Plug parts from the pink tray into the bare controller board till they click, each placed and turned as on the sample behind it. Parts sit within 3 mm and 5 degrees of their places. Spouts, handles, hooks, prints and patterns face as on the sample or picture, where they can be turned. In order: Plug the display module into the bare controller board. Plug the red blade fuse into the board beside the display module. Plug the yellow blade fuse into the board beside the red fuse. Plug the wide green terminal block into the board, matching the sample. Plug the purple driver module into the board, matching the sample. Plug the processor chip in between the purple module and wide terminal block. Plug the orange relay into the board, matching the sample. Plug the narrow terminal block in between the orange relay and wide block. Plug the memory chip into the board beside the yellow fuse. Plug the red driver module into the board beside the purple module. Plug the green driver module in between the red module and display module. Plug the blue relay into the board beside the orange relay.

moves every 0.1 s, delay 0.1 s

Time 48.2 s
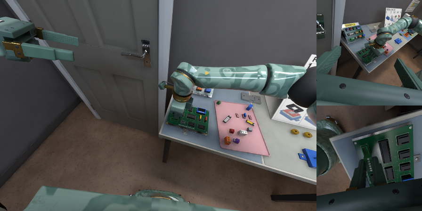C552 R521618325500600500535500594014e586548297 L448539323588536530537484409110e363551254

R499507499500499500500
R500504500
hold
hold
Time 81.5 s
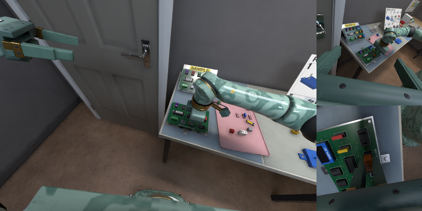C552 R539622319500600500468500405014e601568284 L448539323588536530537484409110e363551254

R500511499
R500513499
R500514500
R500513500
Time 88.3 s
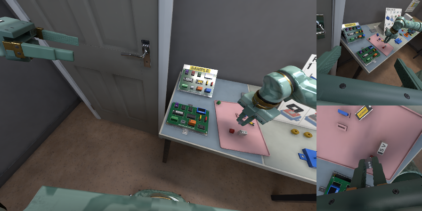C552 R584614315501600500557500418014e627553260 L448539323588536530537484409110e363551254

R454499505500446501500
R455499505501447501500
R455500505500446501500
R454500505500446501500
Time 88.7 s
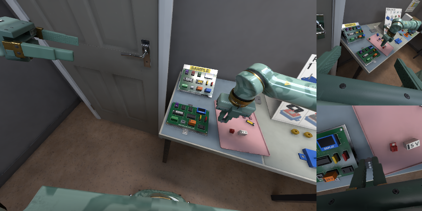C552 R567614317500600500596500474014e620552270 L448539323588536530537484409110e363551254

R455499505500447501500
R456499505500448501500
R457500504500449500500
R460500504500453500500
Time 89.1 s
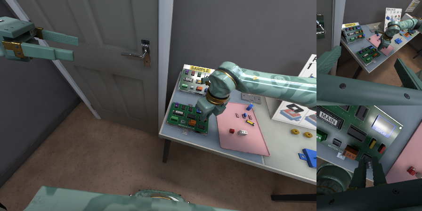C552 R547614320500600499587500550014e608550284 L448539323588536530537484409110e363551254

R467501504500461501500
R475504503500470501500
R483510501500479501500
R489514501500487501500
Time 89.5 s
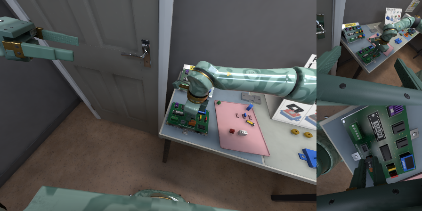C552 R533615322500600499544500590014e596548292 L448539323588536530537484409110e363551254

R495513500500494500500
R499510500
R500506499
hold
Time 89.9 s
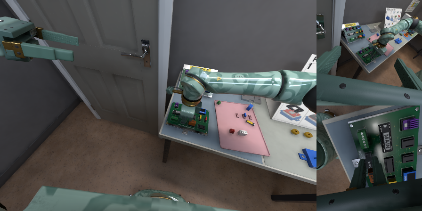C552 R530620322500600499532500595014e593550293 L448539323588536530537484409110e363551254

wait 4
R501499500
hold
hold
hold
R499501499
R498502499
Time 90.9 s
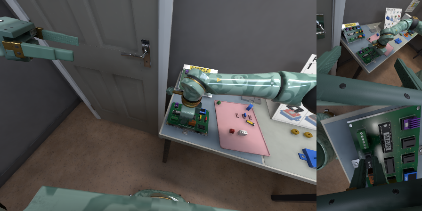C552 R530621322500600499533500594014e593551293 L448539323588536530537484409110e363551254

hold
R499501499
R500502499
R500503500
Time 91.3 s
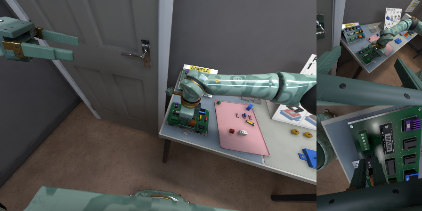C552 R529622322500600500533500594014e593551293 L448539323588536530537484409110e363551254

R500505500
R500507499
R500508499
R500510499
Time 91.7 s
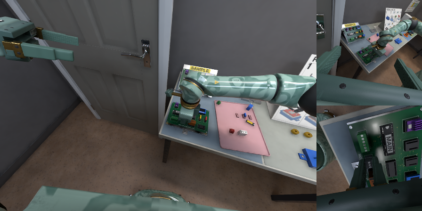C552 R529623322500600500533500594014e593552294 L448539323588536530537484409110e363551254

R501512499
R500513499
hold
R501512499
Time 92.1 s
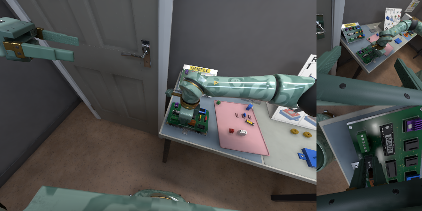C552 R529624323500600500533500594014e592552294 L448539324588536530537484409110e363552254

R501508499
R501504499
R500501499
R500499499500500500500
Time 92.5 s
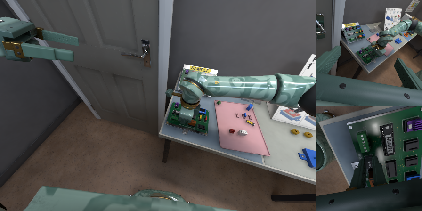C552 R529623322500600500533500594014e593552293 L448539323588536530537484409110e363551254

hold
hold
R500499499500500500510
R500499499500500500508
hold
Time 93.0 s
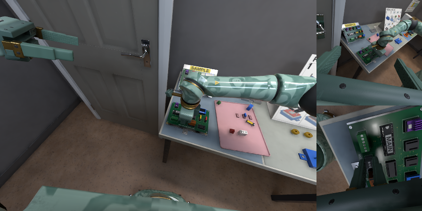C552 R529623322500600500533500594023e593552293 L448539323588536530537484409110e363551254

hold
R500499500
R501495500
R501491499
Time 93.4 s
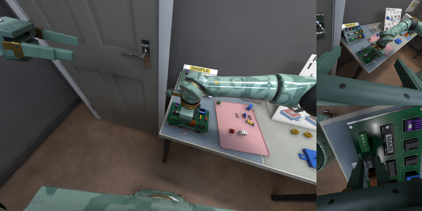C552 R529623322500600500533500594022e593552293 L448539323588536530537484409110e363551254

R506486499
R512484500500501500500
R523487501500504500500
R533491500500505500505
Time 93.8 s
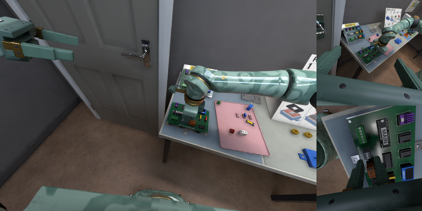C552 R534617322500600500535500594022e598548291 L448539323588536530537484409110e363551254

R545496500499507500500
R554499499499508500500
R561500500500509500500
R565500500500509500500
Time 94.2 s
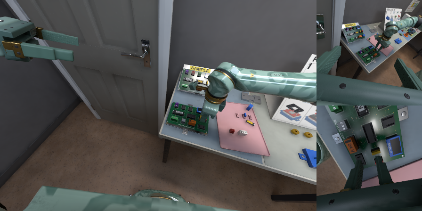C552 R553616322500600500544500590027e609546283 L448539323588536530537484409110e363551254

R566500500500510500500
R567500500500510499500
R566500500500510499500
R564500501500509499500
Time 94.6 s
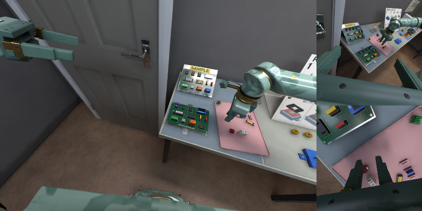C552 R585616321500600500558500582027e626544264 L448539323588536530537484409110e363551254

R558501500500509500500
R548503500500507500500
R538507500500506499500
R527510500500504499500
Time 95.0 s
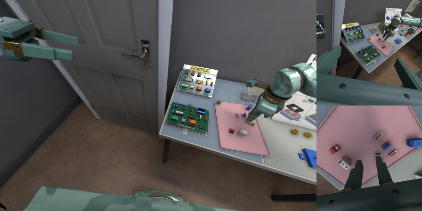C552 R606618321499600500567500575027e630545256 L448539323588536530537484409110e363551254

R515510500
R507508500
R502504500
R500501500500501500500
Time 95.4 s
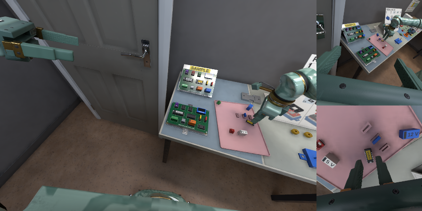C552 R611621321500600500568500574027e630546255 L448539323588536530537484409110e363551254

hold
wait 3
R499500500
hold
hold
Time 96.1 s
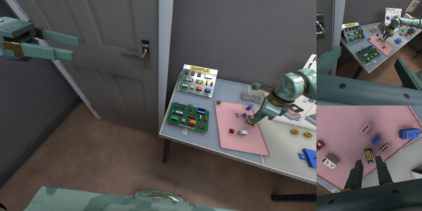C552 R611621321500600500568500573027e630546255 L448539323588536530537484409110e363551254

hold
R500506499
R500512499
R500515499
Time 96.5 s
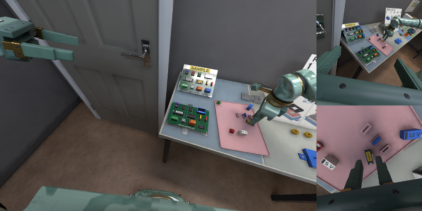C552 R611623321500600500568500573027e630546255 L448539323588536530537484409110e363551254

R500514499
R500510499
hold
R500501500
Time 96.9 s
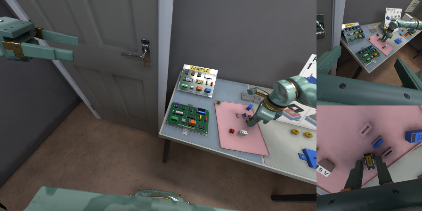C552 R611628321500600500568500573027e629548256 L448539323588536530537484409110e363551254

R500500500500499500473
hold
R500500499500500500500
hold
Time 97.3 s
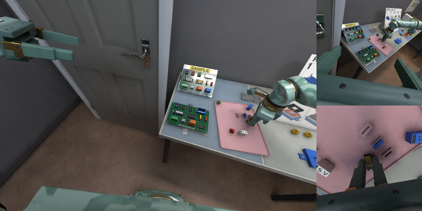C552 R611628321500600500568500574015e629549256 L448539323588536530537484409110e363551254

R500499500
R499494500500501500500
R498488500500502500500
R494481500500507500500
R489477501500513500500
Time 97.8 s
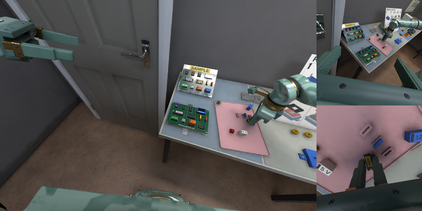C552 R610626321500600500569500572015e630548256 L448539323588536530537484409110e363551254

R482479502500520499500
R476482503500527499500
R469489503500534500500
R465496503500539500500
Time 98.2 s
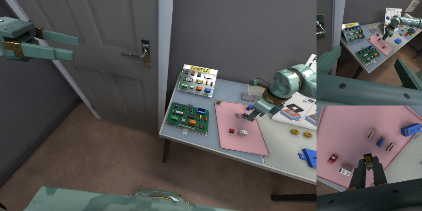C552 R603617322500600500587500550015e629546257 L448539323588536530537484409110e363551254

R462500503500542500500
R462500504500542500500e489506518
R462499503500543500500e487505520
R461499504500544500500
